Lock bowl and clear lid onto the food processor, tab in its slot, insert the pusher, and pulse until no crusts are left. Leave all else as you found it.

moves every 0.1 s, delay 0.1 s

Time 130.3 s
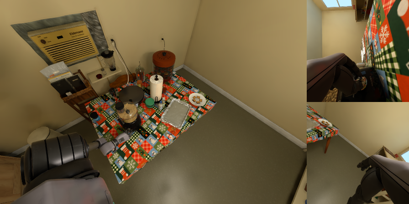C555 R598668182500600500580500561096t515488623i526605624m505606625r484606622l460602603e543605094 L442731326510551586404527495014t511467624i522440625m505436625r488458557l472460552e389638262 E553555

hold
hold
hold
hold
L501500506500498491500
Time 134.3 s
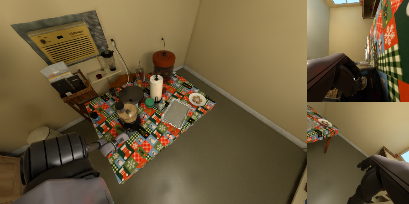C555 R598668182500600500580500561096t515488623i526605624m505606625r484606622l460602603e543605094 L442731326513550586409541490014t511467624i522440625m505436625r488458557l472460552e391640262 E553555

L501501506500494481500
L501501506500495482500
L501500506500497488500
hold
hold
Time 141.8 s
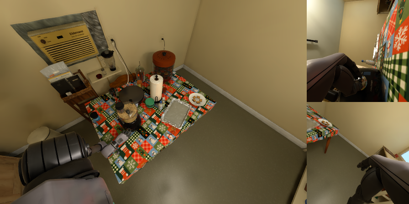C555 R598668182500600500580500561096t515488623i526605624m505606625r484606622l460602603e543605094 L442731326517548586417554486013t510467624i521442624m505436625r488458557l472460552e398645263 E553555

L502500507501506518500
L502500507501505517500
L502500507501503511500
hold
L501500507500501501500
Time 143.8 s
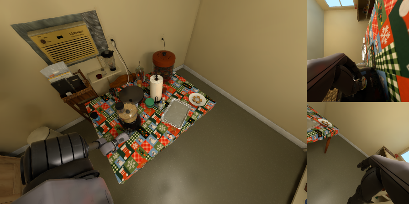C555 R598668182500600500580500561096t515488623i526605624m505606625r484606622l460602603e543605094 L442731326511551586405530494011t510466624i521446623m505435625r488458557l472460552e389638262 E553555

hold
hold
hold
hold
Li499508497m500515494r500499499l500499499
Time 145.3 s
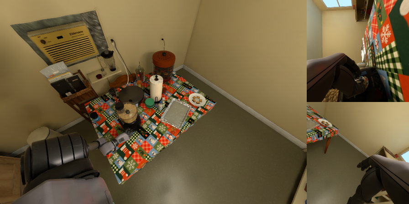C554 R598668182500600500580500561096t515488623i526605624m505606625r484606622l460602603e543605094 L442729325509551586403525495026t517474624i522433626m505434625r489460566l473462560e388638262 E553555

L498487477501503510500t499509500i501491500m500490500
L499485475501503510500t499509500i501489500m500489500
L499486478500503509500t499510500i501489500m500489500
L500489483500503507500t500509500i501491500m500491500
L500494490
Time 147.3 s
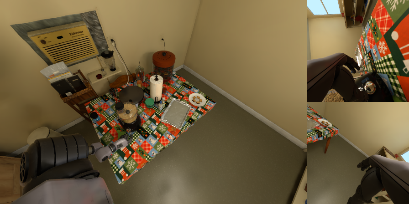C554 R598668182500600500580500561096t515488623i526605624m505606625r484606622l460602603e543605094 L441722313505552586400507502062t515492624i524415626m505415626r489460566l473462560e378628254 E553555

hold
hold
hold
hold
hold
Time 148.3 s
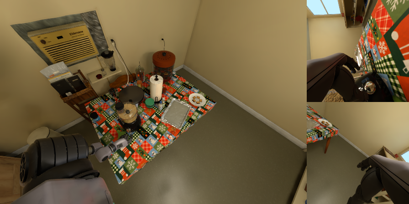C554 R598668182500600500580500561096t515488623i526605624m505606625r484606622l460602603e543605094 L441722313505552585400507502062t515492624i524415626m505415626r489460566l473462560e378628254 E553555

hold
hold
hold
hold
hold
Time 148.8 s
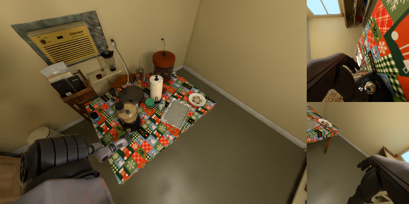C554 R598668182500600500580500561096t515488623i526605624m505606625r484606622l460602603e543605094 L441722313505552585400507502062t515492624i524415626m505415626r489460566l473462560e378628254 E553555

hold
hold
hold
hold
hold
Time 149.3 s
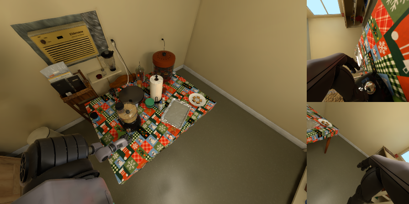C554 R598668182500600500580500561096t515488623i526605624m505606625r484606622l460602603e543605094 L441722313505552585400507502062t515492624i524415626m505415626r489460566l473462560e378628254 E553555

hold
hold
hold
hold
hold
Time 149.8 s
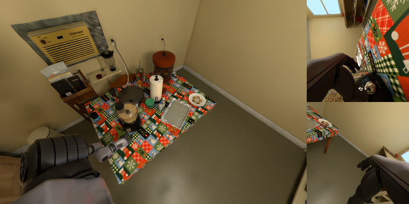C554 R598668182500600500580500561096t515488623i526605624m505606625r484606622l460602603e543605094 L441722313505552585400507502062t515492624i524415626m505415626r489460566l473462560e378628254 E553555

hold
hold
hold
hold
hold
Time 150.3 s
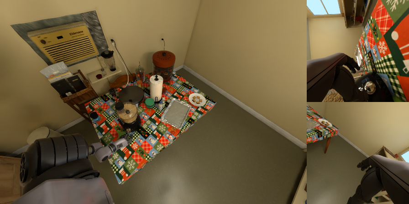C554 R598668182500600500580500561096t515488623i526605624m505606625r484606622l460602603e543605094 L441722313505552585400507502062t515492624i524415626m505415626r489460566l473462560e378628254 E553555

hold
hold
hold
hold
hold
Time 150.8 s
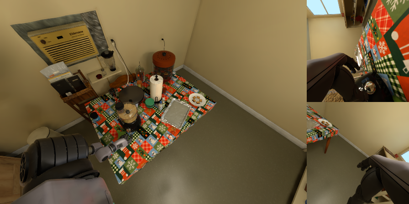C554 R598668182500600500580500561096t515488623i526605624m505606625r484606622l460602603e543605094 L441722313505552585400507502062t515492624i524415626m505415626r489460566l473462560e378628254 E553555

hold
hold
hold
hold
hold
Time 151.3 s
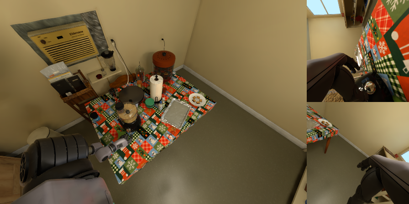C554 R598668182500600500580500561096t515488623i526605624m505606625r484606622l460602603e543605094 L441722313505552585400507502062t515492624i524415626m505415626r489460566l473462560e378628254 E553555

hold
hold
hold
hold
hold
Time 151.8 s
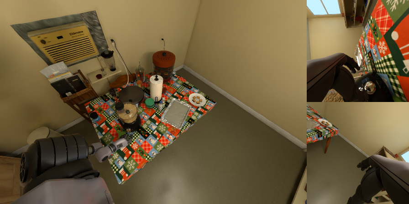C554 R598668182500600500580500561096t515488623i526605624m505606625r484606622l460602603e543605094 L441722313505552585400507502062t515492624i524415626m505415626r489460566l473462560e378628254 E553555

hold
hold
hold
hold
hold
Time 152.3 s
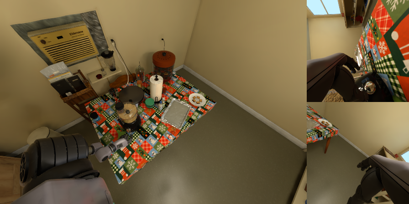C554 R598668182500600500580500561096t515488623i526605624m505606625r484606622l460602603e543605094 L441722313505552585400507502062t515492624i524415626m505415626r489460566l473462560e378628254 E553555

hold
hold
hold
hold
hold
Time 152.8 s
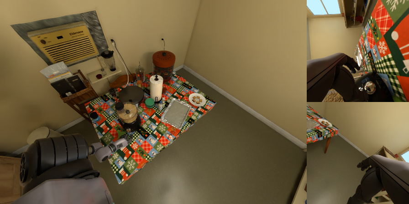C554 R598668182500600500580500561096t515488623i526605624m505606625r484606622l460602603e543605094 L441722313505552585400507502062t515492624i524415626m505415626r489460566l473462560e378628254 E553555

hold
hold
hold
hold
hold
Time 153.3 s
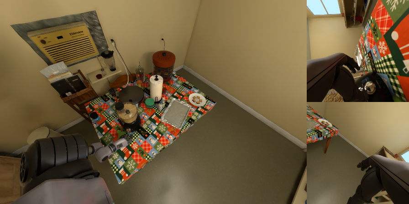C554 R598668182500600500580500561096t515488623i526605624m505606625r484606622l460602603e543605094 L441722313505552585400507502062t515492624i524415626m505415626r489460566l473462560e378628254 E553555

hold
hold
hold
hold
hold
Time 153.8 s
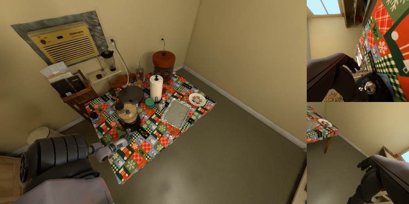C554 R598668182500600500580500561096t515488623i526605624m505606625r484606622l460602603e543605094 L441722313505552585400507502062t515492624i524415626m505415626r489460566l473462560e378628254 E553555

hold
hold
hold
hold
hold
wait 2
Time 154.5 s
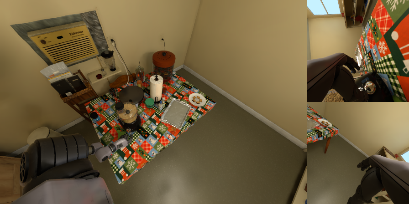C554 R598668182500600500580500561096t515488623i526605624m505606625r484606622l460602603e543605094 L441722313505552585400507502062t515492624i524415626m505415626r489460566l473462560e378628254 E553555

hold
hold
hold
hold
hold
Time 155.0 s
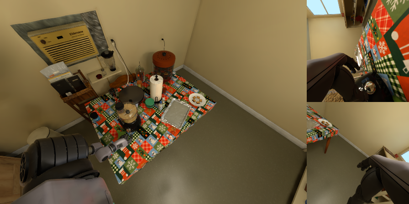C554 R598668182500600500580500561096t515488623i526605624m505606625r484606622l460602603e543605094 L441722313505552585400507502062t515492624i524415626m505415626r489460566l473462560e378628254 E553555

hold
hold
hold
hold
hold
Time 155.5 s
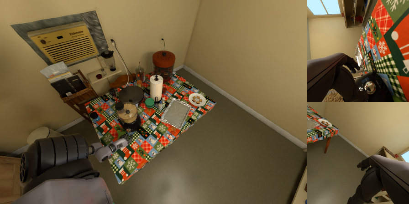C554 R598668182500600500580500561096t515488623i526605624m505606625r484606622l460602603e543605094 L441722313505552585400507502062t515492624i524415626m505415626r489460566l473462560e378628254 E553555

hold
hold
hold
hold
hold
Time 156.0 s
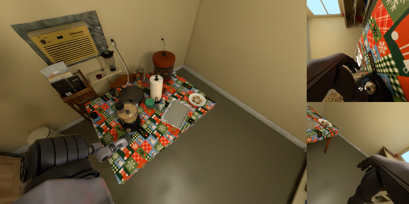C554 R598668182500600500580500561096t515488623i526605624m505606625r484606622l460602603e543605094 L441722313505552585400507502062t515492624i524415626m505415626r489460566l473462560e378628254 E553555

done
